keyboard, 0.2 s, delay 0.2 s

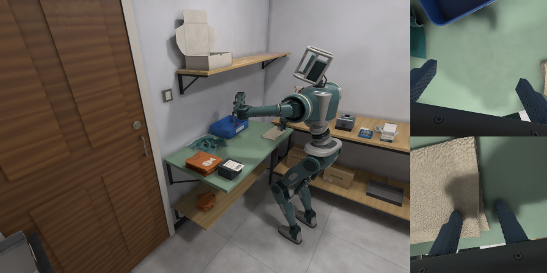R 666 790 1699, -5 100 -5, 68 7 73, 47. L 253 626 1559, 0 100 -1, 98 0 22, 110. Base. Camera 806, -3 43 90, 100 7 0

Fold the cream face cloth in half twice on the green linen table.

R> a6 r1 s7 x44
